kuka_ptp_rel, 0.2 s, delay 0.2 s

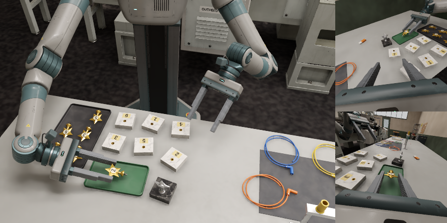R joints 61 20 -53 38 -56 76 -93, 777 -77 889, 1 94 -34, 100 -2 0, 50. L joints 20 36 -13 129 -133 79 6, 610 207 949, 65 -44 -62, -56 -83 0, 82. Torso joints 712. Camera 1300 128 1696, -70 -4 -71, -5 100 0

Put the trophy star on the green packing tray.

R: PTP_REL {A1 0.03, A2 -0.53, A3 0.05, A4 -1.49, A5 0.01, A6 0.42, A7 -1.01}
R: GRIP(40.1)
